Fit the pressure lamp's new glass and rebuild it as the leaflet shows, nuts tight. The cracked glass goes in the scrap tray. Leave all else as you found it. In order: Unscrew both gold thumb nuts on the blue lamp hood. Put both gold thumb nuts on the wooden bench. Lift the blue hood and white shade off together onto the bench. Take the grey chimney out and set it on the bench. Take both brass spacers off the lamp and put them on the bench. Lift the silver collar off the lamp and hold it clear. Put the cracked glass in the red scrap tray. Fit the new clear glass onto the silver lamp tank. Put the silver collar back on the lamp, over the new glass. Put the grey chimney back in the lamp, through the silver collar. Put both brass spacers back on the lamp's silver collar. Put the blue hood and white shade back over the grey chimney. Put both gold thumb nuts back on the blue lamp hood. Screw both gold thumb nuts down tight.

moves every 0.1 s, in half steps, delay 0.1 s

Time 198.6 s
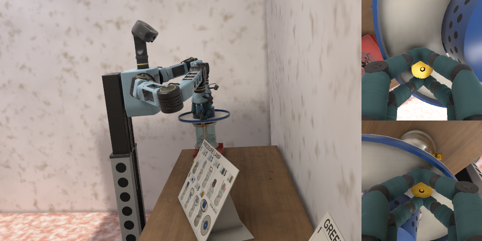C512 R517579635503598518406509467000t519496630i519503629m481505630r481497630e482542558 L524579684497598483425486435000t520502630i519493631m481498629r481506631e514524769

R498498500505646528500 L496500501496646474500
R499498502505646528500 L496500501496646474500
R499498502507644527500 L497500503496646474500e500510502
R497498503506644525500e497492497 L497500503493646473500
R497498503506646525500 L497500503493646473500
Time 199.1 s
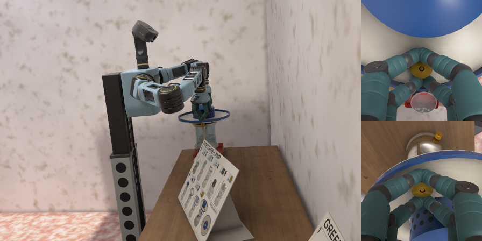C512 R517579635503598518424491565000t519497630i519503629m481505630r481497630e482542558 L524579684497598483406503533000t520500629i519494631m481497629r481505630e514526769

R497498503504646526500 L499500502495646472500
R499498502504638526500r500505498 L499500502496638474500
R499500502505598519500 L498500500498598482500
R499498502502554510500 L498502500498554490500
hold
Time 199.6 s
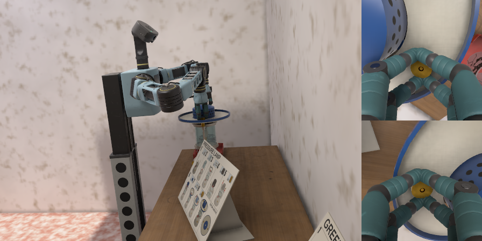C512 R517579635503598518499482598000t519495631i519503629m481505630r481498629e482541558 L524579684497598482462515591000t520499629i519491632m481497630r481506631e514529769

hold
L497500503
Li500512495
Rt500504499i500498499m500496498r500502499 Lt499501500i500511495m500503498r500493496
Rt500497499i500504500m500502499r500495500 Lt499508501i500504497m500496500r500500498
R499488502t500490500i500511501m500509500r500487501 L496490501t499514502i500497498m500488501r500508500
